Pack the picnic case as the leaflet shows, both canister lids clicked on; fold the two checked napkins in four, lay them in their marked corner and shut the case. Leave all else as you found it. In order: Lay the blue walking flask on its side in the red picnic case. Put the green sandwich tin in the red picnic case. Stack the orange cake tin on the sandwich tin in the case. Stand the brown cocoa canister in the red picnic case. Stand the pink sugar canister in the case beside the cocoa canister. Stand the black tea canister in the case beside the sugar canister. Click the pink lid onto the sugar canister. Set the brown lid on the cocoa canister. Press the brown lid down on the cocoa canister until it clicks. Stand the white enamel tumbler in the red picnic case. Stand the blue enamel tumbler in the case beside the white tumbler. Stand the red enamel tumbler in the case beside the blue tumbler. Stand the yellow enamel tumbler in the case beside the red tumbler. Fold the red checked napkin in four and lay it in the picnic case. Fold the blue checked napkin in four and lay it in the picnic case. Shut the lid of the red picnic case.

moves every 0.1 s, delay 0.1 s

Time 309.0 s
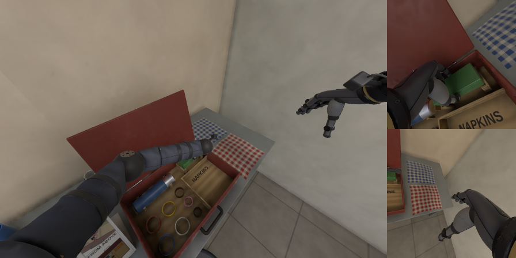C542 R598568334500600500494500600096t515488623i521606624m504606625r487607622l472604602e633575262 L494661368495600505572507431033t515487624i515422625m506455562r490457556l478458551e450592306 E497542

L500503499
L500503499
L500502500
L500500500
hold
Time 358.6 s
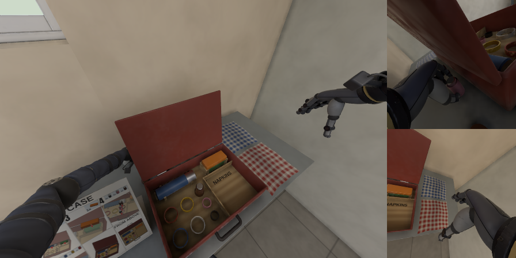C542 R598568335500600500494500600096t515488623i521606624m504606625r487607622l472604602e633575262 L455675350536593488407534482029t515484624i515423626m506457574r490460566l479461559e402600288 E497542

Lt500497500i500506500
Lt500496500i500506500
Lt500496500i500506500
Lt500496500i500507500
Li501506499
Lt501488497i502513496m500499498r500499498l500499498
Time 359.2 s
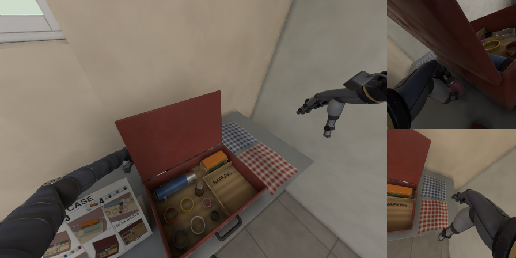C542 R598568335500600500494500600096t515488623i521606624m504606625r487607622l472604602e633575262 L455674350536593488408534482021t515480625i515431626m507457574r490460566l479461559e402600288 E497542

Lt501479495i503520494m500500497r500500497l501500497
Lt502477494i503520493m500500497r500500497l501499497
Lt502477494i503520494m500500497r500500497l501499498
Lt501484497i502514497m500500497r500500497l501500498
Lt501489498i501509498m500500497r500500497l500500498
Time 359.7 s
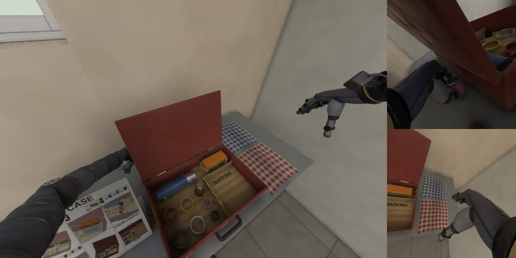C542 R599568335500600500494500600096t515488623i521606624m504606625r487607622l472604602e633575262 L455674350536593488407534482019t515479624i515433625m507456570r490460562l479460556e402600288 E497542

Lm500500497r500500497l500500498
L499494500m500500497r500499497l500500498
L496483500m500500497r500499497l500499498
L485475499
L471472496m500499498r500499498l500499498
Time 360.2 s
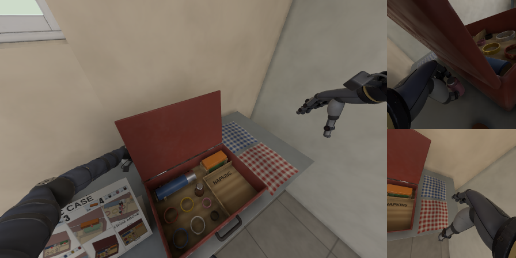C542 R598568334500600500494500600096t515488623i521606624m504606625r487607622l472604602e633575262 L452668349536593488407534482020t515479624i515432625m507456564r490459557l478459552e397597286 E497542

L460474492t501487498i501512497e472482486
L456477489500499500500t502485497i502514496m500499499r500499499l500499499e471481484
L457477488501498501500t502483496i503516495r499498499
L459474487501497503500t502481495i503518495
L461469486502497505500t502478494i503519494
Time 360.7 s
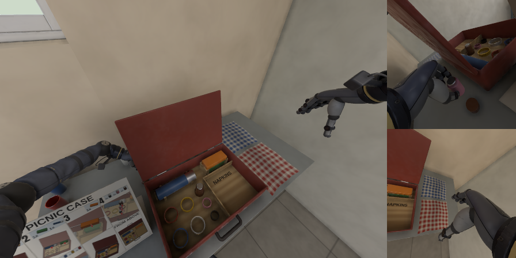C542 R599568334500600500494500600096t515488623i521606624m504606625r487607622l472604602e633575262 L430655344534594491407532480020t515479624i516433625m507455563r490457556l478458551e382587276 E497542

L463467486502496505500t502477494i502520494
L468464484502495505500
L475461481503494504500i503520494e475471466
L485457478503493503500e477469461
L494456475503491502500e480471457
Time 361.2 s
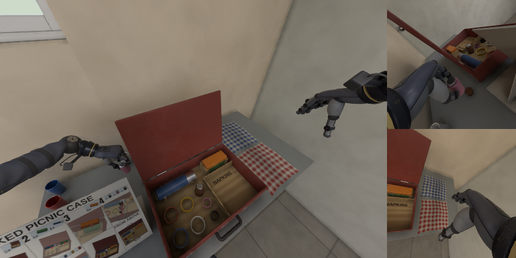C542 R599569334500600500494500600096t515488623i521606624m504606625r487607622l472604602e634575262 L415635335526596499407525472019t515478624i515433625m507455563r489457556l478458551e368572258 E497542

L501455474503491502500e484473457
L505456474503491501500
L512457476503491501500
L519458478502490502500
L529464484501489504500
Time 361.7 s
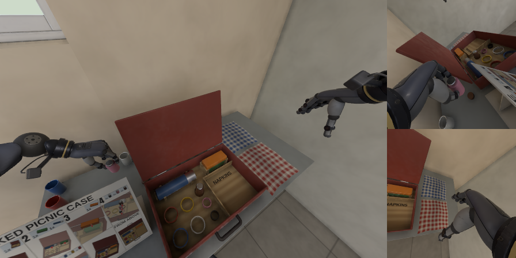C542 R599568335500600500494500600096t515488623i521606624m504606625r487607622l472604602e633574262 L419611322522597509413523457019t515478624i515433625m507455563r489457556l478458551e362559236 E497542

L540474492499488506500
L548486502497489506500
L551497510495490506500
L551504514495490506500
L550508514495491506500e515510558
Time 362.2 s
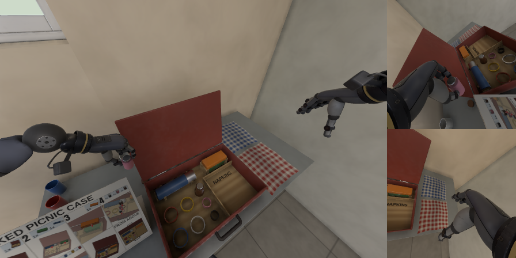C542 R598568334500600500494500600096t515488623i521606624m504606625r487607622l472604602e633574262 L443605323508599507421511440019t515478624i515433625m507455563r489457556l478458551e364563250 E497542

L550510511496490505500e521511558
L549512509498489504500e524511554
L549515504499488501500e526515547
L547518501500486499500
L545522496502485498500
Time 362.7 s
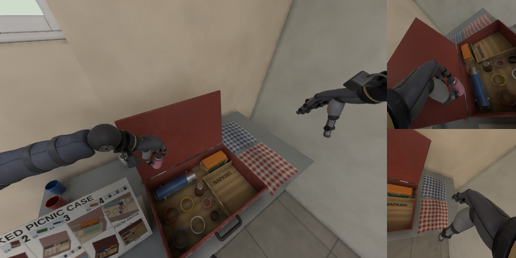C542 R598568334500600500494500600096t515488623i521606624m504606625r487607622l472604602e633574262 L469613327502600503435504424019t515478624i515433625m507455563r489457556l478458551e377570278 E497542

L542524492504484496500
L539524489505484494500
L535523488505485493500t502480495i502518494
L532523487506485493500t502482496i502516496
L532524486506485493500t502489498i501510498m500500499
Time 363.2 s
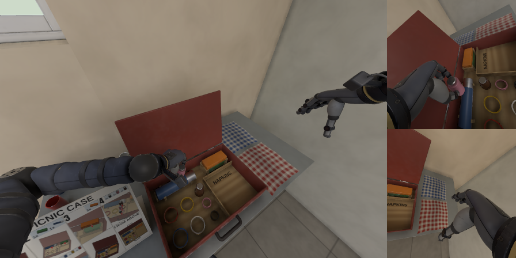C542 R598568334500600500494500600096t515488623i521606624m504606625r487607622l472604602e633574262 L490626322510599513460516410019t515478624i515433625m507455563r489457556l478458551e394590288 E497542

L532524486506485493500e539540504
L532524487506485493500t501490498i501509498e542539500
L532524486507485493500e544539495
L533526485507486493500e545538491
L530530485506487494500e541534487
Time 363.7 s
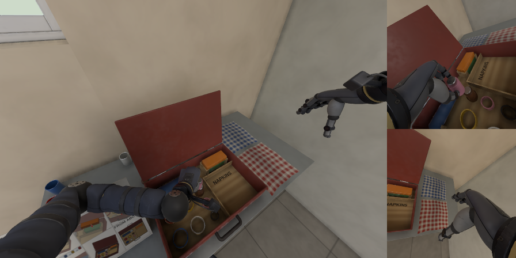C542 R598568334500600500494500600096t515488623i521606624m504606625r487607622l472604602e633574262 L506638315517595526486528405020t516479624i515432625m507455562r489457556l478458551e412607288 E497542

L524538486504490496500e533529483
L517538489502494497500e521521483
L509530492t500489498i502511497e510513487
L503518495t500487498i502513497e503506493
L499508498t500489498i502510498
